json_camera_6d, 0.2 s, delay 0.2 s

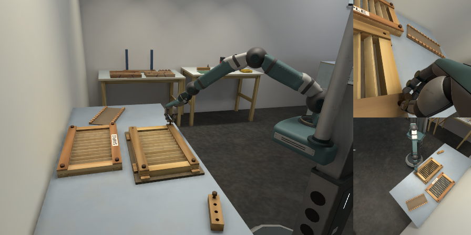R -35 15 1386, -9 94 33, -88 -23 42, 7, tips 14 35 124, 24 58 125, 5 56 124. Base. Camera 617, 5 -93 -37
{"arm": {"position": [-0.035, 0.015, 1.386], "rotation": [-0.473, 0.257, -0.843, -0.877, -0.230, 0.422], "gripper": 0.007, "thumb": [0.014, 0.035, 0.124], "index": [0.024, 0.058, 0.125], "middle": [0.005, 0.056, 0.124]}, "base": [0.000, 0.000, 0.000]}

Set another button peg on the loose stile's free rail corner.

{"arm": {"position": [-0.036, 0.016, 1.388], "rotation": [-0.475, 0.259, -0.841, -0.876, -0.232, 0.424], "gripper": 0.012, "thumb": [0.014, 0.031, 0.124], "index": [0.024, 0.061, 0.125], "middle": [0.005, 0.059, 0.125]}, "base": [0.000, 0.000, 0.000]}
